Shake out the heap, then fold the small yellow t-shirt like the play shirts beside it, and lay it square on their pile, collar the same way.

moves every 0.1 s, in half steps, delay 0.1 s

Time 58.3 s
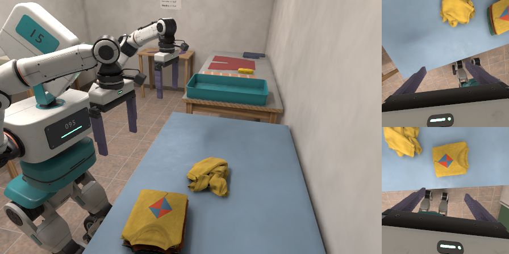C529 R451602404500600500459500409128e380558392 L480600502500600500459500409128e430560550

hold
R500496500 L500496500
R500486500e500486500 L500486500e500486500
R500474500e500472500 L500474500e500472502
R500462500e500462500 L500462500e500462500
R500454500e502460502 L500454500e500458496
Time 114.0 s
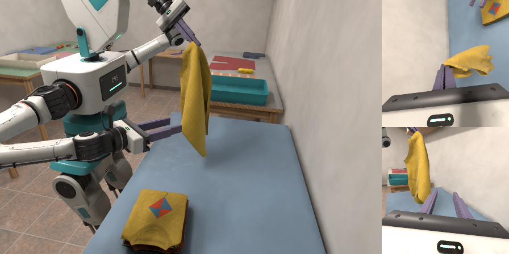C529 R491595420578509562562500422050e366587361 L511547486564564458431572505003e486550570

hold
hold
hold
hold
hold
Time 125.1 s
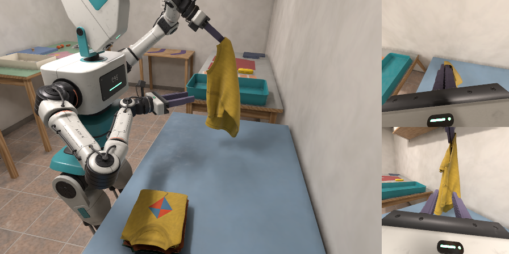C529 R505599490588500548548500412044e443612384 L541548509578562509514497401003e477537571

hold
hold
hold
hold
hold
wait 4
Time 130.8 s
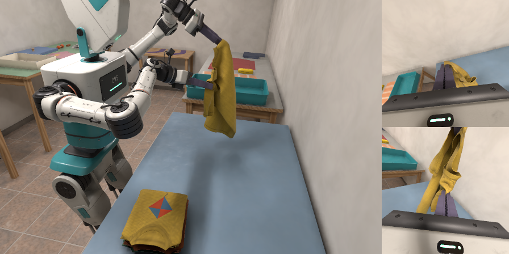C529 R526587491587537533545469416003e458575396 L538550510582557503482531407003e475538578

R493476471473498502500 L494504502525522498500
R493474471474498504500 L494504502524522496500
R492474469472500505500 L492506501524524496500
R492474469472500503500 L492506502525524498500
R493476471472498503500 L492506502525524498500
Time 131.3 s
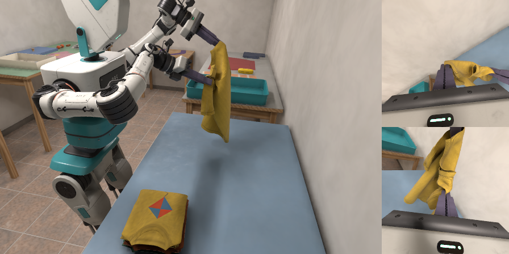C529 R524581484585546524547452425003e455566395 L537551511584555499466550420003e475540582

R492476469472498503500e484456501 L494506500527524498500
R492474469472500503500 L494504500527524498500
R492472469472500503500 L492504502525524498500
R493472471474498504500 L492506502525524498500
R490474470474498504500 L492506502525522498500e490500516
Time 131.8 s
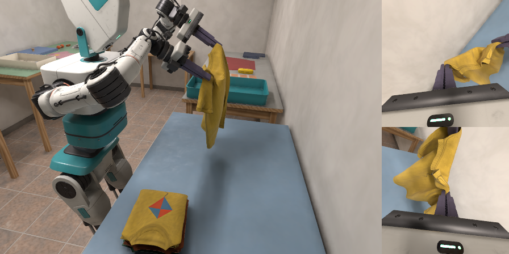C529 R522573475583554511550435443003e450553396 L535553511584554492451569447003e473542587

R491476467473500502500 L492506501525522498500
R493476471473500502500 L492506501525522498500
R493474473473498502500 L494506502523522499500
R493476473475498502500 L494506502521522500500
R493476473476500504500 L492506501520520498500
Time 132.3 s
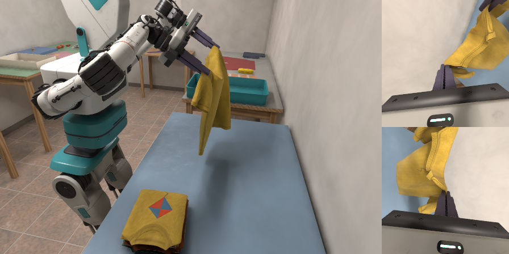C529 R519566466582557498552424461003e447546397 L533555512582555487444579475003e471543591

R494476475478500503500 L492504501520518498500
R494478477480500502500 L494504502520518498500
R494480477480500502500 L496504501518518498500
R495482478480498502500 L496506501516516499500
R494482481482498502500 L494506502515514499500
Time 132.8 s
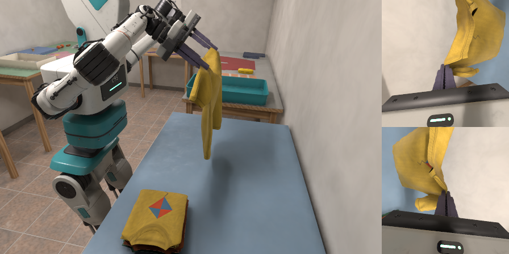C529 R518561460580558488555420476003e445542399 L531556512581556483443582498003e471545593

R494484483485500501500 L494504502515512499500
R495486485487500500500 L496502501512512498500
R499492492492500501500
L500500500502502499500
R500500500
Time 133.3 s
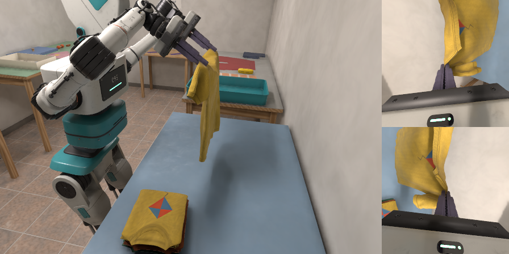C529 R517557456580557481556418486003e443539399 L530557512580557481444582513003e470546595

hold
hold
hold
hold
hold
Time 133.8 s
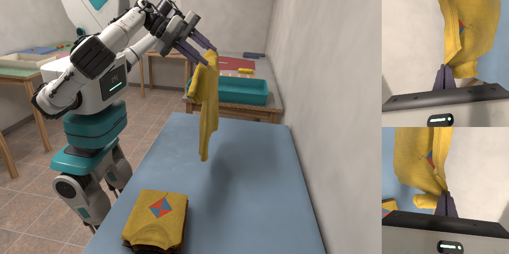C529 R517557456580557481556418486003e443539400 L530557512580557481444582513003e470546595

hold
hold
hold
hold
hold
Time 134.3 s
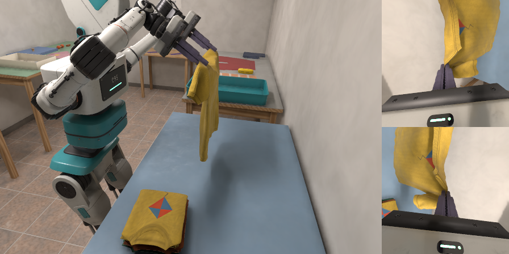C529 R517557456580557481556418486003e443539400 L530557512580557481444582513003e470546595

hold
hold
hold
hold
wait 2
R498490494501498510500 L500492506503500510500
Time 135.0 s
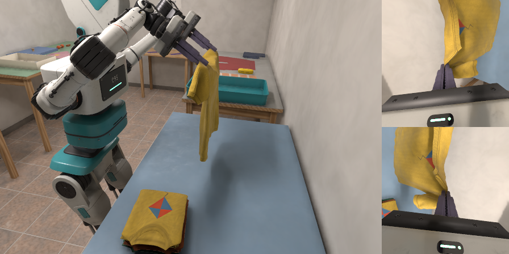C529 R517557456580557481556418486003e443539400 L530557512580557481444582513003e470546595

R497480490504498520500 L502480512506500519500
R496472489504500520500 L503470510507500521500
R497470490503500516500 L502470508504500518500e497474478
R498476494504500511500 L500476506502500512500
R501496497502500506500 L501496502502500506500
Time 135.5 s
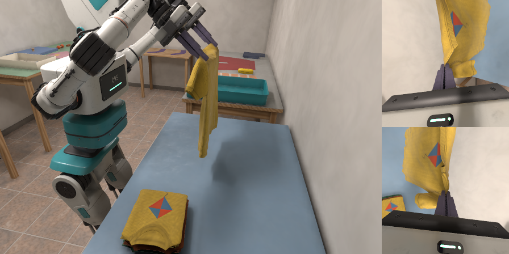C529 R516551454570569484567428484003e443536402 L531551514570569483432572516003e470540590

R511560496e508520485 L510560499
R520616496e517544467 L518616496
R514592498501500502500 L514592498
R502520499 L502520499
R486428502 L488428502
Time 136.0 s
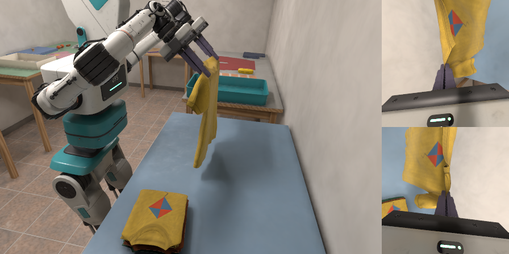C529 R519567453569570484568429484003e445543398 L533567514569570484432571516003e472547593

R480372504 L480372504
R484404503 L484404503e485456473
R496478501 L496478501
R514570498e507526477 L514572498
R522628495e519552460 L522628495
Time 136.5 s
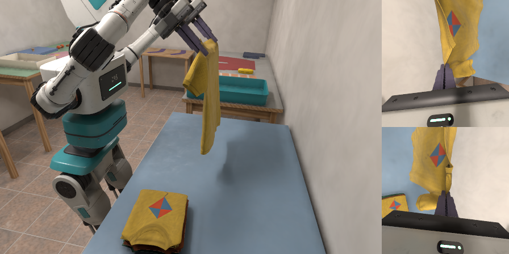C529 R516549454569571484569429484003e443535403 L530549515569571484431571516003e470539589

R514598498e514540472 L514598498
R502528499 L500526500
R488458502 L489458504
R484420503 L484420503
R486432502 L488432502
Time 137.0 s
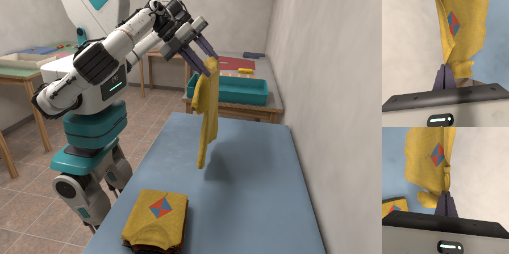C529 R518563453569571484569429484003e445541399 L532563514569570483432571516003e472546593

R492464502 L492464501
R498486501 L498486501
hold
hold
hold
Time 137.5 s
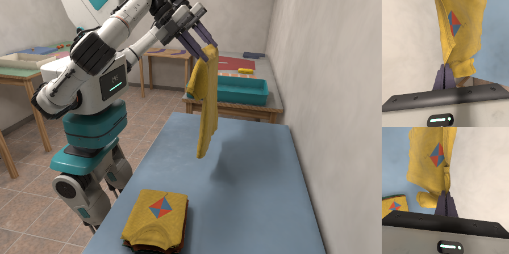C529 R516553454569571484569429484003e443537402 L530553515569571484431571516003e471542590

hold
hold
hold
hold
hold
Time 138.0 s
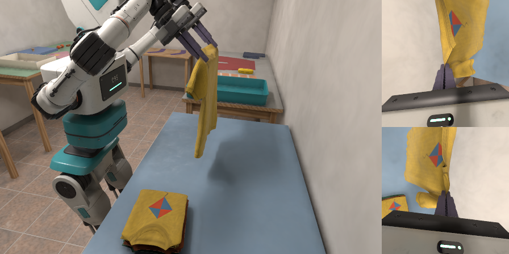C529 R516553454569571484569429484003e443537402 L530553514569570484431571516003e471542590

hold
hold
hold
hold
hold
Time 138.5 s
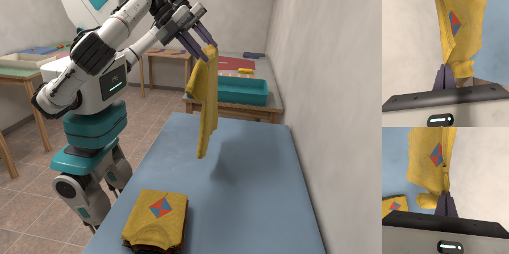C529 R516553454569571484569429484003e443537402 L530553514569570484431571516003e471542590

hold
hold
hold
hold
hold
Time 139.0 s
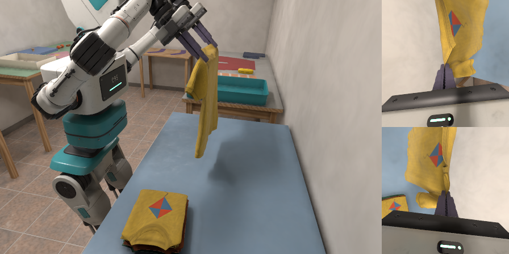C529 R516553454569571484569429484003e443537402 L530553514569570484431571516003e471542590

hold
hold
hold
hold
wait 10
R523506494 L522506495
